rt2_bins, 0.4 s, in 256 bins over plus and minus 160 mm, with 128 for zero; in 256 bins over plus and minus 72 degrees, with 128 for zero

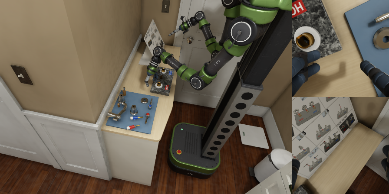R 390 -467 287, 46 -45 -77, -71 -71 0, 126, tips 0 -75 146, 12 74 147, -12 74 147. L 496 18 107, -1 -2 -100, 47 88 -2, 63, tips 0 40 145, 12 -39 146, -12 -40 146. Base. Camera 333 1028 988, 13 -69 -71, -97 -24 5

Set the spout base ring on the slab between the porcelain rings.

0 128 128 128 128 128 128 0 128 128 128 128 128 128 128 128 128 140 189 113 128 128 146 127 128 128 128 128 128 128 128 128 128 128 128 128
